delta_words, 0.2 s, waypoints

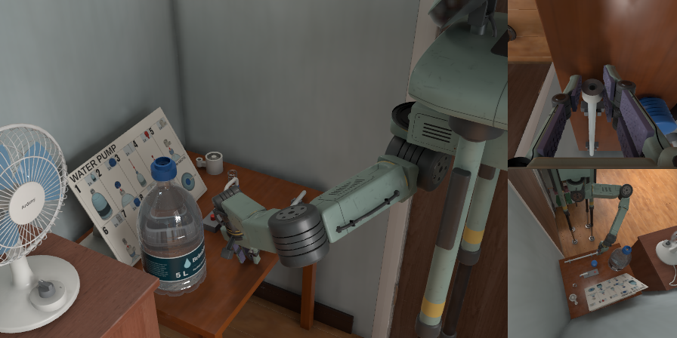R -24 1093 1208, 17 94 30, -87 0 49, 26. Base. Camera 1124, -1 56 83, 100 1 0

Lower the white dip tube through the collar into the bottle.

R up 4 tipaway 0 close 8
